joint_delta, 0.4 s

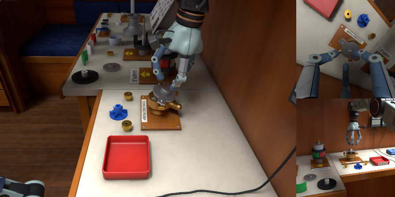R joints 7 48 38 6 92 -92, 611 -54 127, -14 9 -99, 9 99 8, 40, tips 0 -28 147, 24 14 147, -24 14 147. Torso joints 210. Camera 436 -530 410, 19 80 -56, 98 -22 2

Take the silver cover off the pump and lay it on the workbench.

R492542428516557427501t500500500i500500500m500500500
